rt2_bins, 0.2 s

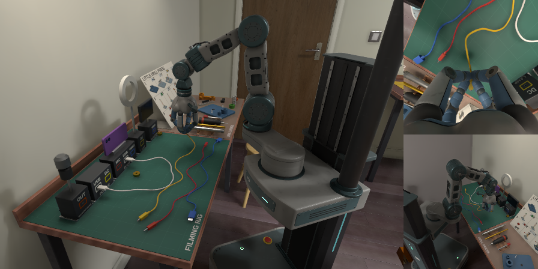R 312 -345 892, 0 -4 -100, 80 -61 3, 7, tips 0 -9 155, 11 0 155, 0 17 157, -16 0 158. Base. Camera 551 588 1361, -29 -84 -46, -95 32 0

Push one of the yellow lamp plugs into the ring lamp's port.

0 145 129 129 130 128 157 255 128 128 128 128 128 128 128 128 128 128 128 128 128 128 128
